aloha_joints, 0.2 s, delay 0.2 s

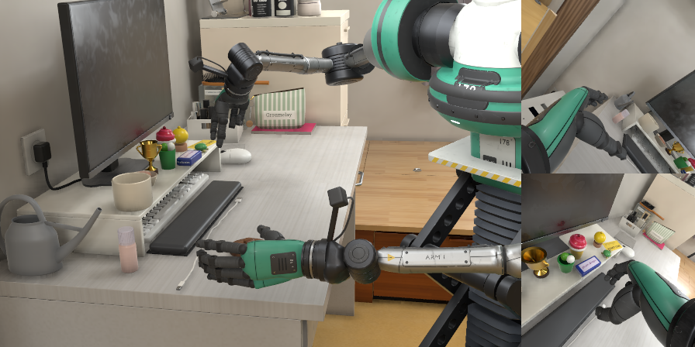R joints -31 65 40 124 36 -112 124, 334 -544 165, 22 -7 -97, -40 -92 -3, 54, tips 15 13 124, 24 81 125, 6 81 125, -10 40 66, -22 39 60. L joints 38 22 -58 83 -8 4 133, 547 -114 114, 4 -100 -7, -100 -4 0, 96, tips 15 12 123, 21 -106 124, 4 -106 125, -13 -107 122, -28 -104 102. Torso joints 237. Camera 1020 734 534, -51 -81 -30, -84 54 -4
[0.670, 0.378, -1.020, 1.443, -0.145, 0.068, 2.318, 1.00, 0.015, 0.012, 0.123, 0.021, -0.106, 0.124, 0.004, -0.106, 0.125, -0.013, -0.107, 0.122, -0.028, -0.104, 0.102, -0.533, 1.134, 0.698, 2.162, 0.631, -1.947, 2.169, 0.56, 0.015, 0.013, 0.124, 0.024, 0.081, 0.125, 0.006, 0.081, 0.125, -0.010, 0.040, 0.066, -0.022, 0.039, 0.060, 0.237]

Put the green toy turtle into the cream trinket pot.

[0.671, 0.380, -1.021, 1.447, -0.145, 0.065, 2.319, 1.00, 0.015, 0.012, 0.123, 0.021, -0.106, 0.124, 0.004, -0.106, 0.125, -0.013, -0.107, 0.122, -0.028, -0.104, 0.102, -0.537, 1.118, 0.814, 1.924, 0.599, -1.949, 2.082, 0.56, 0.015, 0.012, 0.124, 0.024, 0.082, 0.126, 0.006, 0.081, 0.125, -0.010, 0.040, 0.066, -0.021, 0.039, 0.060, 0.236]
